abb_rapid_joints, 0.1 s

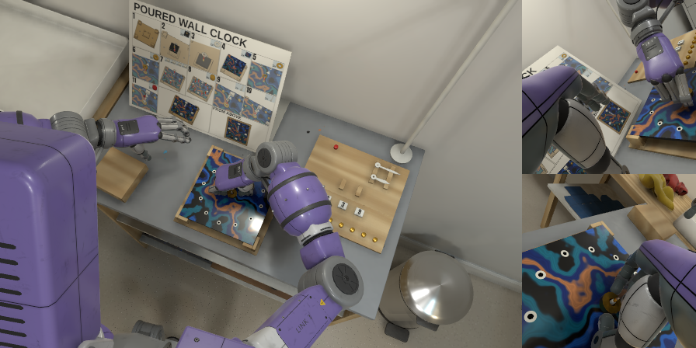R joints 76 32 -61 81 92 -75 -70, 481 -71 30, 0 0 -100, -27 96 0, 15, tips 17 25 106, 17 68 108, 7 43 74, -10 40 66. L joints 107 60 -104 111 86 -14 -8, 512 100 139, 21 -31 -93, -53 76 -37, 96, tips 15 9 124, 21 -102 125, 4 -102 125, -12 -103 122. Torso joints 440. Base. Camera 152 -238 1033, 37 11 -92, 28 -96 0
T_ROB_R: MoveAbsJ [76.3,31.7,-61.2,80.7,91.5,-75.5,-69.8], vmax, fine, tool0;
T_ROB_R: g_MoveTo 15.4;
T_ROB_R: Set_thumb [17.3,25.4,106.2];
T_ROB_R: Set_index [17.0,68.1,108.2];
T_ROB_R: Set_middle [6.6,43.4,73.7];
T_ROB_R: Set_ring [-9.9,40.4,65.6];
T_ROB_L: MoveAbsJ [107.3,60.0,-103.7,110.9,86.0,-13.7,-8.2], vmax, fine, tool0;
T_ROB_L: g_MoveTo 96.0;
T_ROB_L: Set_thumb [15.2,8.7,124.0];
T_ROB_L: Set_index [21.4,-102.3,125.4];
T_ROB_L: Set_middle [4.1,-102.2,125.5];
T_ROB_L: Set_ring [-12.5,-102.9,121.6];
Set_torso [439.6];
Set_base [0.0,0.0,0.0];

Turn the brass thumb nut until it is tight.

T_ROB_R: MoveAbsJ [82.0,23.4,-64.5,67.4,95.0,-90.6,-94.7], vmax, fine, tool0;
T_ROB_R: g_MoveTo 15.5;
T_ROB_R: Set_thumb [17.5,25.1,106.6];
T_ROB_R: Set_index [16.6,68.2,108.2];
T_ROB_R: Set_middle [6.6,43.2,73.2];
T_ROB_R: Set_ring [-9.9,40.4,65.7];
T_ROB_L: MoveAbsJ [107.3,60.0,-103.7,110.9,86.1,-13.6,-8.3], vmax, fine, tool0;
T_ROB_L: Set_thumb [15.2,8.4,124.4];
T_ROB_L: Set_index [21.4,-102.2,125.6];
T_ROB_L: Set_middle [4.1,-101.9,125.5];
T_ROB_L: Set_ring [-12.5,-102.6,121.6];
Set_base [-0.1,0.2,0.0];
